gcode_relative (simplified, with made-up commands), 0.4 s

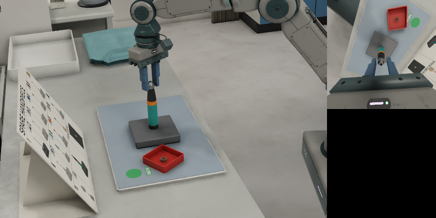R 633 -64 184, 0 0 -100, 70 71 0, 31. Base. Camera 529 1363 852, 4 -88 -47, -100 -2 -5

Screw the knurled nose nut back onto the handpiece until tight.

G91 G1 X0.0 Y0.0 Z0.0 A0.1 B-0.2 C50.5 S30.6
